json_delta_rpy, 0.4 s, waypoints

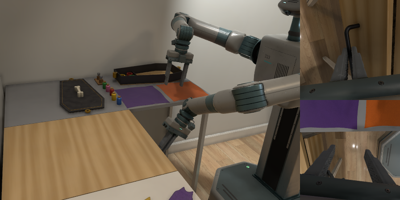R 495 -289 892, 14 0 -99, -98 18 -13, 74. L 678 -48 660, 58 1 -82, 82 1 58, 10. Base. Camera 1188 907 1423, -39 -82 -42, -91 40 6

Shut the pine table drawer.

{"right": {"position": {"x": 0.3, "y": 0.0, "z": -0.2}}, "left": {"position": {"x": 8.1, "y": -0.1, "z": -0.2}, "rotation": {"roll": 0.5, "pitch": -1.0, "yaw": -0.5}, "grip": 0.00}}
